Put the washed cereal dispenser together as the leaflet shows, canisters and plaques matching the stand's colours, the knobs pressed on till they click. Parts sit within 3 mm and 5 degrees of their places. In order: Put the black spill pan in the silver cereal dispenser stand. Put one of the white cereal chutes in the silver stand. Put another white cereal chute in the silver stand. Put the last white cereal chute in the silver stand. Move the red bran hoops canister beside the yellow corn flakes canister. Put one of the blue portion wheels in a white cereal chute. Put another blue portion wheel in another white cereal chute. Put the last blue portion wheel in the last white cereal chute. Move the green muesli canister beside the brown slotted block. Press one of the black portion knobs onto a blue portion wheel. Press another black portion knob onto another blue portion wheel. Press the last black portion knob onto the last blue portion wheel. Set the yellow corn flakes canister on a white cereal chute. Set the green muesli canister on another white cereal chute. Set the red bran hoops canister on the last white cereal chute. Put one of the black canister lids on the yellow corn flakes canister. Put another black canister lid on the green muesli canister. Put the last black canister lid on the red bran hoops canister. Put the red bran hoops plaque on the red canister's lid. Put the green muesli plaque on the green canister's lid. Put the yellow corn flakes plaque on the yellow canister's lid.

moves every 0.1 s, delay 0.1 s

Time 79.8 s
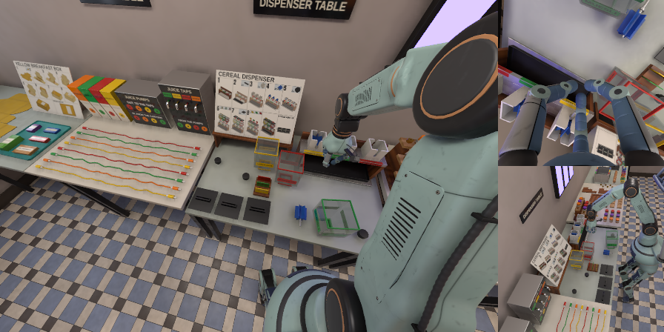C554 R580637350513599497404513524014t500485646i513508647m487508647e560522286

R459523456498500495500
R460527457498500495500
R463533461498500496500
R467538465498500496500
R475542473498500497500
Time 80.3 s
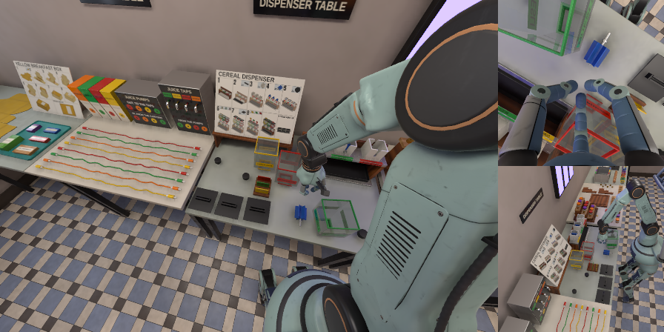C554 R559653327522597495406523524014t500485646i513508647m487508647e551519281

R483543481499500498500
R491534489
R496522496
R499510499
hold
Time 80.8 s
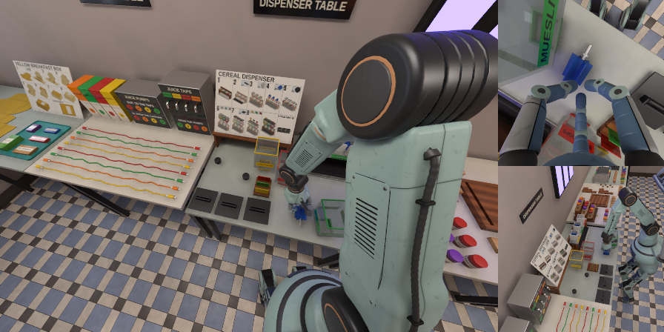C554 R552670320525597493406526523014t500485646i513508647m487508647e544528294

hold
R502505500t500496501i504502500m497502500
R504511499500499500500
R506516499
R506519499500499500500t500498500
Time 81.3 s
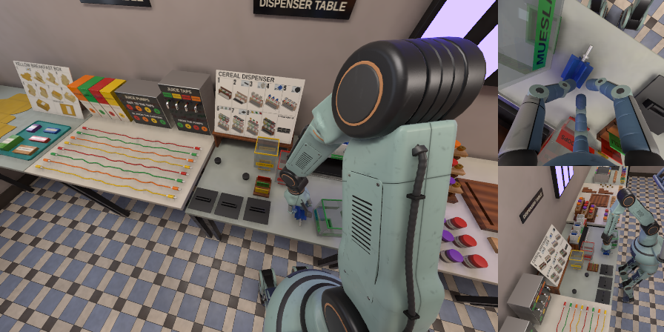C554 R553674320525597494406526522020t500482647i516509647m484509647e544530297

R505518499
R503513499
R502507499
hold
hold
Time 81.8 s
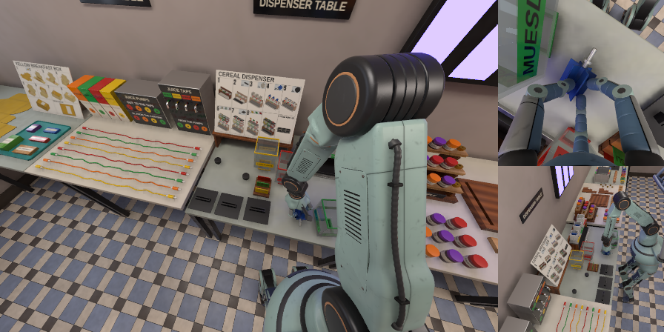C554 R555681319525597494406526522022t500481647i517510647m484510647e544536303

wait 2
R500500501t500505500i495497500m504497500
R500500501501500500500
R500501501t500505500i495497500m504497500
Rt500505500i494497499m505498500
R500501500t500505500i494497499m505498500
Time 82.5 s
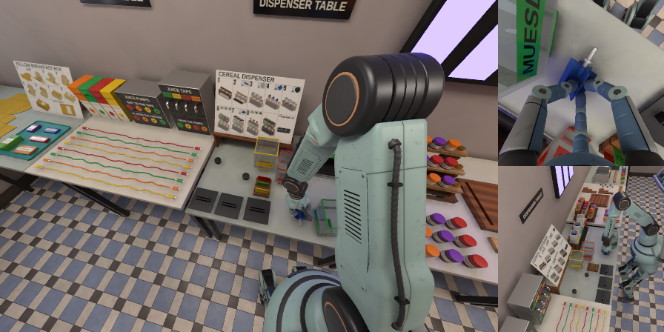C554 R555681319525597495406526522012t500486647i512507647m488507647e544536303

R500501500t500505500i495497500m505498500
Rt500500499i495497500m505497500
Rt500499499i495496499m505496499
Rt500508496i492494494m508494494
Rt500522489i477486482m522487482
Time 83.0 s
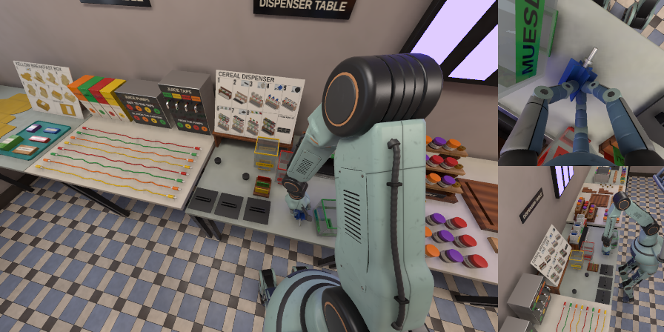C554 R555681319525597495406526522003t500487647i506504648m493504648e544536303

R500499500t500532479i467481466m533481467
R500493500t500533476i465479462m535479463
R501484499t500531477
R501472499499500500500
R500461500
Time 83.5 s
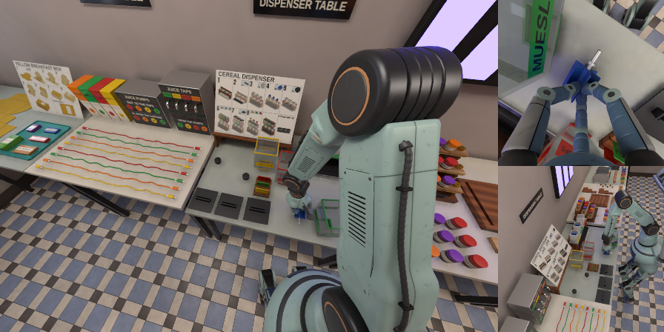C554 R556676319525597494406526522000t500491646i504504646m495504645e544533300

R500450500500500501500
R500440500
R502436501500500502500
R505435503500500504500
R516442511500500504500
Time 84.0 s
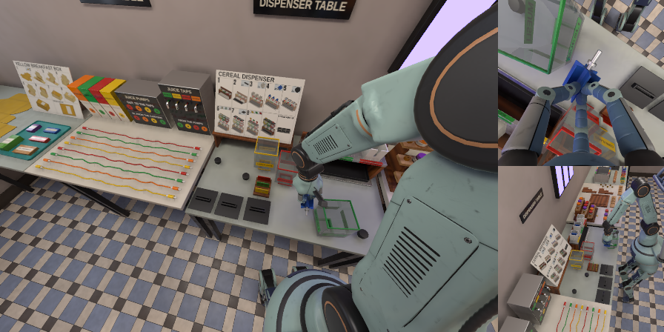C554 R556645320522597495405522522000t500491646i504504646m495504645e549516275

R529452520500500503500
R542468530501501503500
R550484535501501504500
R554492536500500504500
R556495537501500503500
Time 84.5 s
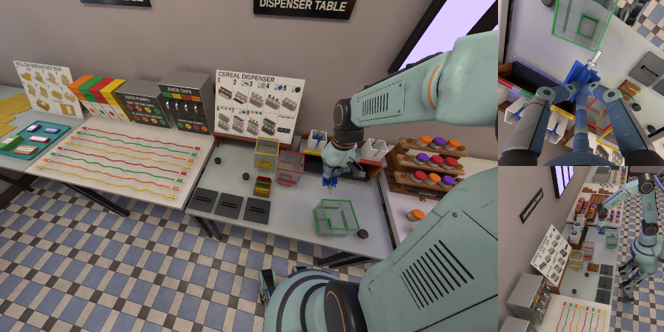C554 R576626333513599496404514522000t500491646i504504646m495504645e554512265

R557496538501500503500
R556497537501500503500
R557497537502500502500
R555497536502500502500
R552497535501500503500
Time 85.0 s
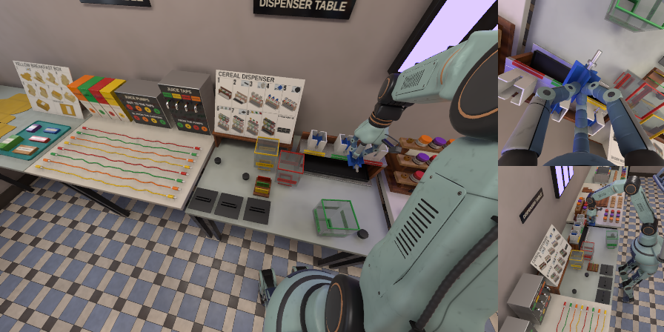C554 R606623353507600498403507523000t500491646i504504646m495504645e567521283

R550497534501500503500
R545497530501500502500
R540498527501500501500
R537499524501500501500
R534499523
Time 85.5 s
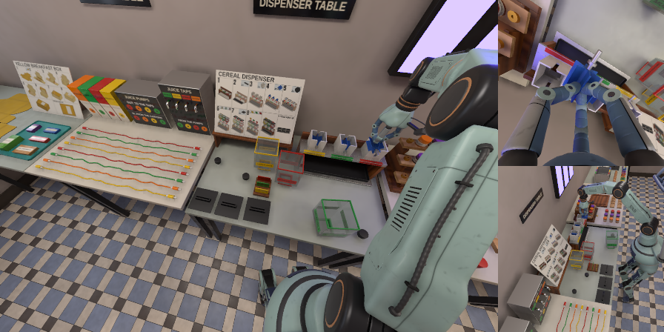C554 R631622370501600499403501522000t500491646i504504646m495504645e585538298

R530502521501500500500
R527505519
R520508513501501500500
R511510508
R505507504
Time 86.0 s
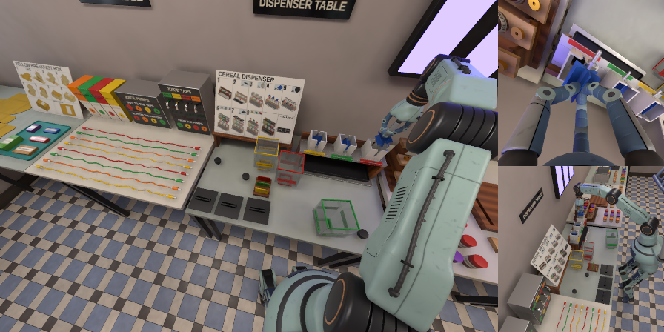C554 R645624379500600499403500523000t500491646i504504646m495504645e596558307

hold
hold
hold
R500507499502499500500
R500514498503498499500
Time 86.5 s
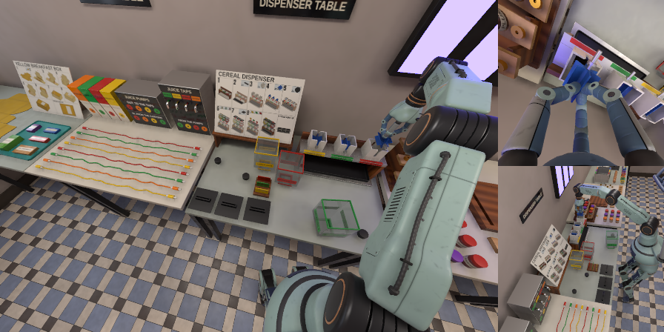C554 R646626380500600500403500523000t500491646i504504646m495504645e598560308

R500518498
R500519500501500500500
R500522501
R500522500
R499520500
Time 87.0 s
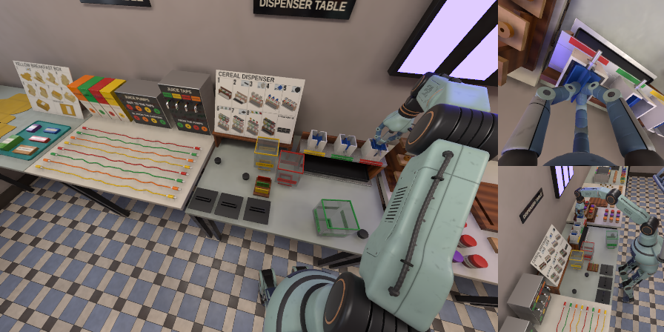C554 R646637380501600503402500522000t500491646i504504646m495504645e597559308

R499515500
R500508500
hold
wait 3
Rt500517490i480488484m520488485
R500499500t500499500i499500500m501500500
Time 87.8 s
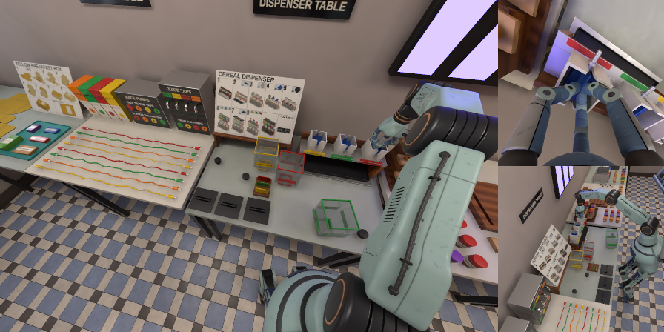C554 R646642380501600503402500522000t500491646i504504646m495504645e598560308

R500497500t500498500i502501500m498501500
R500497500t500497500i503502500m497502500
R500498500t500496499i505503499m496502499
R500498500t500496499i505502500m496502500
R500494500t500498500m496501501
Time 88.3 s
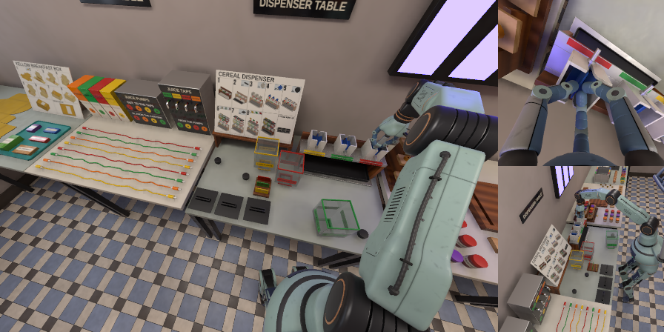C554 R646641380501600503402500522008t500486646i509507646m491506646e598560308

R500489500i503500501m497501501
R500487500
R500488500i501500500
R500493500
hold
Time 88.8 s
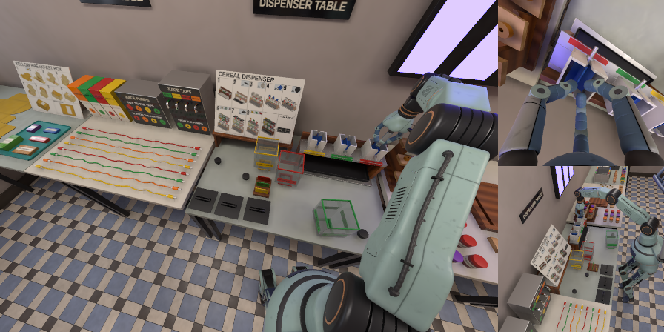C554 R646635380501600503402500522014t500485646i513507646m487508647e597559308

R500500500
hold
Rt500494500i506504500m494503500
R499499497t500482500i516509500m484509500
R498499494t500471500i525515500m475514500
R498498492t500465500i531518500m469518500
R497498489500501500500t500464500i534519500m467519500
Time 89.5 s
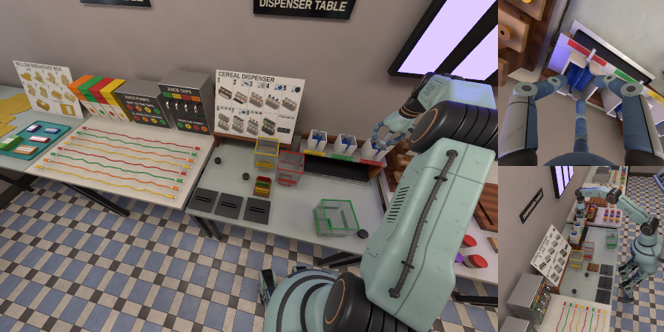C554 R646635378501600503402500522057t500461647i531518647m469518647e597557307

R496497487500502500500t500464500i534520500m466520500
R494497484499503500500t500475499m476514499
R493497483499504500500t500488499
R492498483500505500500t500497499
R491499483500506500500t500499500
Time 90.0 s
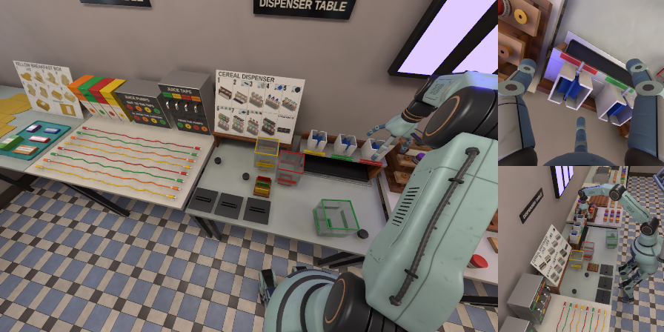C554 R643633370501600502404500527142t500420647i570541647m430540647e594547302

R490499483499507500500
R488499482499509500500
R487499481500511500500
R486500480500512500500
R486500480499512501500
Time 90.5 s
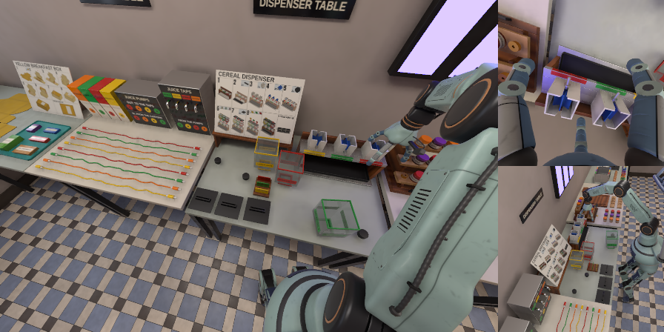C554 R637633360502600502410501543142t500419647i570541647m430541647e588537295

R484501480499513501500
R484501479499514500500
R483501479500514500500
R481502478500514500500
R480502478499515501500
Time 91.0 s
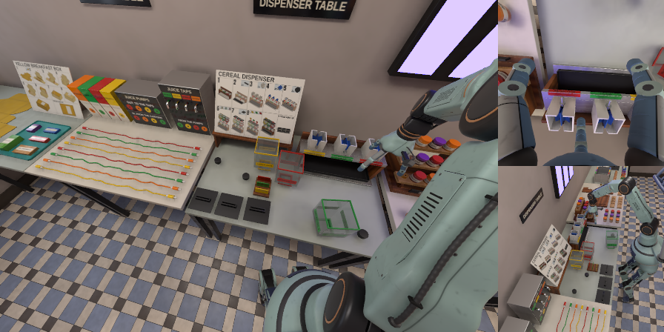C554 R627634349502600502424500565142t500419647i570541647m430541647e582529288

R480502478499516501500
R479503478499516500500
R478503477499516500500
R478503477500516501500
R478504477500516501500
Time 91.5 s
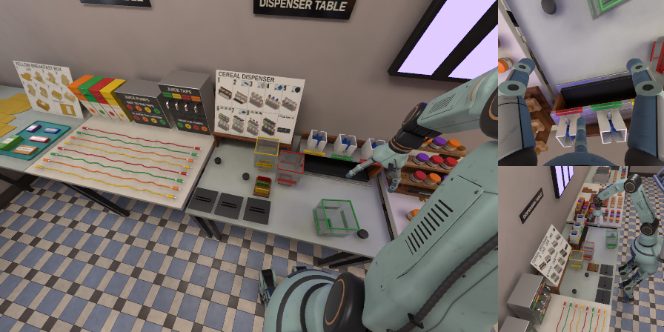C554 R616635336501600501447500585142t500419647i570541647m430541647e575521281

R478504478499516500500
R478504478499516500500
R476504478499517501500
R476504478500517501500
R477504478500516501500
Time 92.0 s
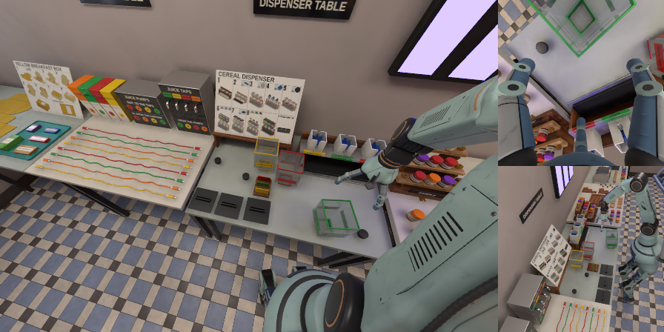C554 R603638324501600500477500597142t500419647i570541647m430541647e567516273

R478504478500515501500
R478504479499512500500
R479504481499509500500
R481504483500507501500
R484503485500505501500
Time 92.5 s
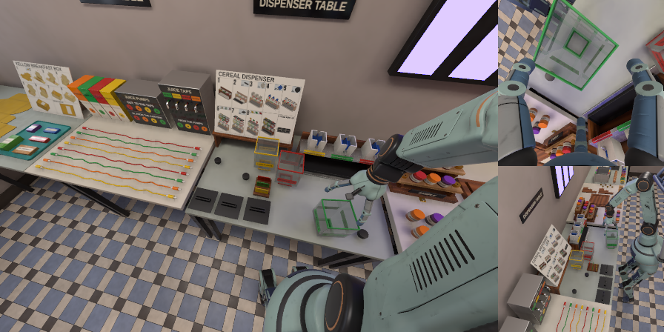C554 R591640312500600500500500600142t500419647i570541647m430541647e561512265

R487502488
R490502492500501500500
R493502494
R495501495
hold
